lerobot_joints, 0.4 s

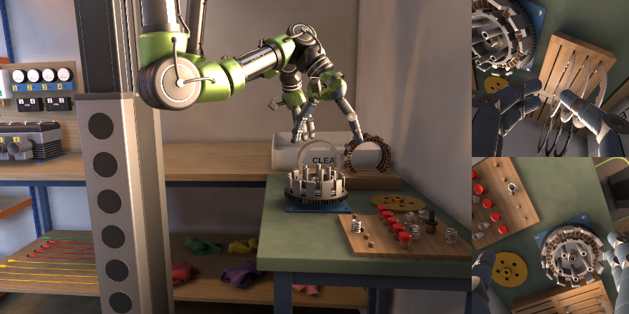R joints -40 -6 116 -38 -91 -130, 403 -52 1043, 0 -11 -99, -94 34 -4, 126, tips 0 -75 146, 12 74 147, -12 74 147. L joints -18 -19 124 -32 -108 -62, 373 177 1015, 29 -14 -95, -21 96 -20, 21, tips 0 20 146, 12 -18 146, -12 -18 146. Torso joints 810. Base. Camera 296 -873 1167, -13 97 -20, 99 12 -3
{"right_j1.pos": -40.2, "right_j2.pos": -5.6, "right_j3.pos": 116.4, "right_j4.pos": -38.2, "right_j5.pos": -90.5, "right_j6.pos": -129.7, "right_grip.pos": 100, "right_thumb_x.pos": 0.0, "right_thumb_y.pos": -74.9, "right_thumb_z.pos": 145.6, "right_index_x.pos": 11.5, "right_index_y.pos": 73.7, "right_index_z.pos": 146.7, "right_middle_x.pos": -11.5, "right_middle_y.pos": 73.7, "right_middle_z.pos": 146.7, "left_j1.pos": -18.5, "left_j2.pos": -18.7, "left_j3.pos": 124.3, "left_j4.pos": -32.4, "left_j5.pos": -107.9, "left_j6.pos": -62.3, "left_grip.pos": 16, "left_thumb_x.pos": 0.0, "left_thumb_y.pos": 19.6, "left_thumb_z.pos": 145.5, "left_index_x.pos": 11.5, "left_index_y.pos": -18.3, "left_index_z.pos": 146.5, "left_middle_x.pos": -11.5, "left_middle_y.pos": -17.8, "left_middle_z.pos": 146.3, "t1.pos": 810.5, "forward.pos": 0.0, "left.pos": 0.0, "turn_left.pos": 0.0}

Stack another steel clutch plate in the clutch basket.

{"right_j1.pos": -40.2, "right_j2.pos": -5.6, "right_j3.pos": 116.4, "right_j4.pos": -38.2, "right_j5.pos": -90.5, "right_j6.pos": -129.7, "right_grip.pos": 100, "right_thumb_x.pos": 0.0, "right_thumb_y.pos": -74.8, "right_thumb_z.pos": 145.6, "right_index_x.pos": 11.5, "right_index_y.pos": 73.6, "right_index_z.pos": 146.8, "right_middle_x.pos": -11.5, "right_middle_y.pos": 73.6, "right_middle_z.pos": 146.8, "left_j1.pos": -21.2, "left_j2.pos": -18.4, "left_j3.pos": 122.8, "left_j4.pos": -42.3, "left_j5.pos": -101.7, "left_j6.pos": -71.8, "left_grip.pos": 16, "left_thumb_x.pos": 0.0, "left_thumb_y.pos": 20.1, "left_thumb_z.pos": 145.4, "left_index_x.pos": 11.5, "left_index_y.pos": -18.2, "left_index_z.pos": 146.4, "left_middle_x.pos": -11.5, "left_middle_y.pos": -17.8, "left_middle_z.pos": 146.2, "t1.pos": 810.5, "forward.pos": 0.0, "left.pos": 0.0, "turn_left.pos": 0.0}
